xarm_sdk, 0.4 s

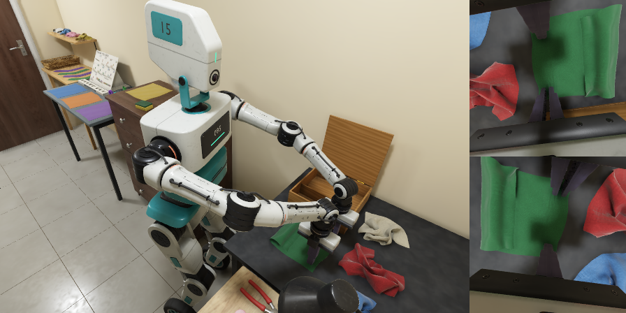R 552 -67 16, -1 0 -100, 95 -30 -1, 0. L 599 65 17, 0 0 -100, -95 30 0, 8. Base. Camera 543 -703 883, -35 74 -58, 91 42 0
right.set_servo_cartesian([551.6, -66.5, 16.4, -179.4, 0.2, 72.6])
right.set_gripper_position(0)
left.set_servo_cartesian([599.5, 64.7, 17.2, 179.9, 0.2, -107.4])
left.set_gripper_position(54)
base.move(0.0, 0.0, 0.0)

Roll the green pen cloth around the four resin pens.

right.set_servo_cartesian([544.7, -64.3, 18.8, -179.6, 0.3, 72.6])
right.set_gripper_position(233)
left.set_servo_cartesian([594.0, 66.9, 19.0, 179.9, 0.2, -107.4])
left.set_gripper_position(251)
base.move(0.0, -0.1, 0.0)
